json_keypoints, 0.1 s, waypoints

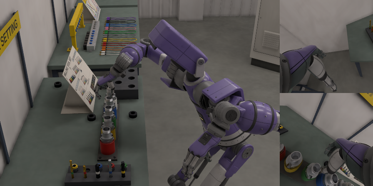R 419 -343 218, 0 -1 -100, 92 -39 0, 46, tips 15 16 124, 24 77 125, 6 77 126, -10 40 66. L 335 429 322, 0 0 -100, -99 -17 0, 96, tips 15 12 123, 21 -106 124, 4 -106 125, -13 -107 122. Base. Camera 923 1281 1217, -34 -79 -50, -91 40 -1
{"right": {"points": [419.2, -342.2, 338.2, 389.0, -330.0, 218.0, 450.0, -355.9, 218.3], "thumb": [14.9, 16.2, 124.5], "index": [24.0, 77.4, 125.4], "middle": [6.5, 77.4, 125.6], "ring": [-9.9, 40.3, 65.8]}, "left": {"points": [334.2, 428.7, 442.3, 277.4, 418.9, 322.1, 391.8, 438.6, 322.5], "thumb": [15.1, 12.0, 123.1], "index": [21.1, -105.7, 124.2], "middle": [4.0, -106.2, 125.3], "ring": [-12.5, -106.9, 121.5]}, "base": [0.0, 0.0, 0.000]}

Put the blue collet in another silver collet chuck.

{"right": {"points": [459.8, -251.2, 328.2, 427.7, -243.6, 208.1, 492.1, -259.4, 208.2], "thumb": [15.0, 15.9, 124.5], "index": [23.9, 77.5, 125.4], "middle": [6.5, 76.9, 125.4], "ring": [-10.0, 40.2, 65.9]}, "left": {"points": [333.8, 428.8, 442.6, 277.1, 418.9, 322.4, 391.5, 438.6, 322.9]}, "base": [-0.8, -0.3, 0.000]}
